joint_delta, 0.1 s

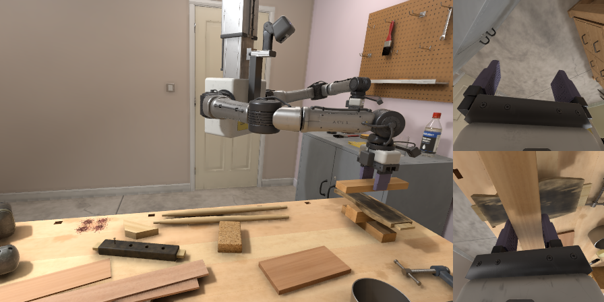R joints 90 28 -89 54 89 -91 -24, 692 -261 143, 0 0 -100, 78 -63 0, 44. L joints 109 63 -97 104 101 -98 41, 491 368 248, 0 0 -100, 0 -100 0, 94. Torso joints 393. Base. Camera 767 -1054 408, -59 76 -27, 78 62 3

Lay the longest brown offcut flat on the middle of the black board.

R484494500492492514498490 B500500500
